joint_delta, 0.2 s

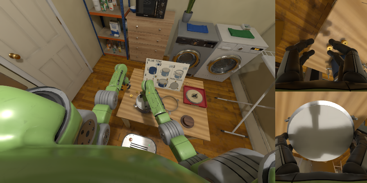R joints -33 -5 55 42 143 113 -33, 456 43 867, 0 0 -100, -88 -48 0, 126, tips 18 -89 137, 18 88 137, -18 88 138, -18 -90 136. L joints 9 2 70 9 30 -97 141, 550 271 870, 0 0 -100, 51 -86 0, 38, tips 19 27 146, 18 -27 147, -18 -27 146, -18 27 147. Torso joints 804. Base. Camera 99 19 1635, 49 13 -86, 26 -97 0

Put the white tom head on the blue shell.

R499501496500502495503500t499522509i501471511m501470511r501528512 L500500500500500500500499t500500500i500501500r500499500 B500500500
